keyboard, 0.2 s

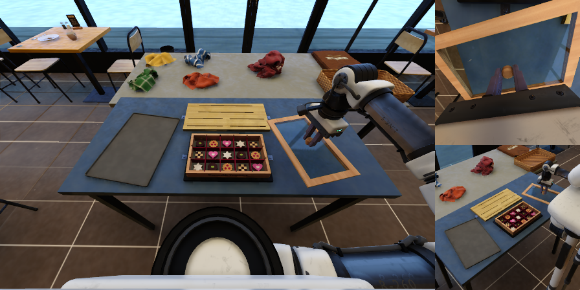R 326 418 354, 0 100 0, -22 0 97, 23. Base. Head 0 52. Camera 510, 0 78 62, 100 0 0

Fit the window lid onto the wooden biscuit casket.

> a50 s1 q13 x23
